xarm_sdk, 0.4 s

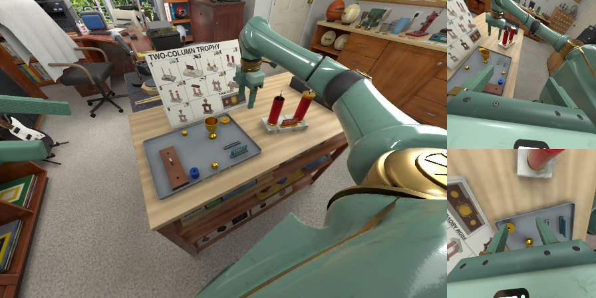R 553 -423 133, 0 1 -100, -99 14 0, 58. L 429 58 328, -17 -92 -37, -98 12 15, 110. Camera 170 -45 456, 54 -38 -76, -58 -82 0
right.set_servo_cartesian([552.8, -422.7, 132.8, 179.7, 0.6, -98.0])
right.set_gripper_position(447)
left.set_servo_cartesian([429.1, 57.9, 327.6, 157.2, -66.6, -75.7])
left.set_gripper_position(850)

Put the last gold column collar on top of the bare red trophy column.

right.set_servo_cartesian([616.2, -375.7, 66.9, 180.2, 0.6, -100.5])
left.set_servo_cartesian([429.3, 58.1, 327.5, 157.2, -66.6, -75.7])
